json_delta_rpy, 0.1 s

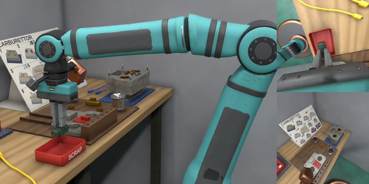R 321 249 100, 0 0 -100, 84 54 0, 11. Camera -736 672 539, 80 -53 -30, -55 -83 0

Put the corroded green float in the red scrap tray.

{"arm": {"grip": 0.08}}
